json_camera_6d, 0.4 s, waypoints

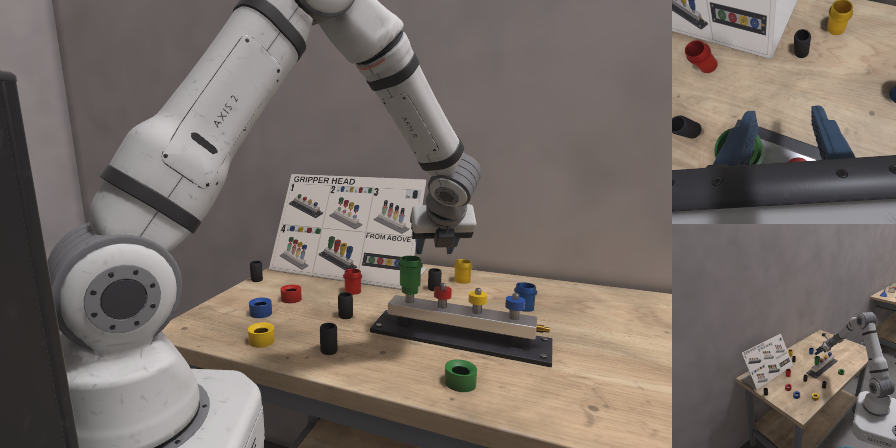R 201 47 917, 4 53 85, 100 -2 -3, 51. Camera 432, -2 -97 -23
{"arm": {"position": [0.201, 0.047, 0.917], "rotation": [0.002, -0.846, 0.534, 0.999, -0.019, -0.034], "gripper": 0.051}}

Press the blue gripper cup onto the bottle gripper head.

{"arm": {"position": [0.349, 0.090, 0.968], "rotation": [0.226, -0.833, 0.505, 0.942, 0.055, -0.332], "gripper": 0.054}}
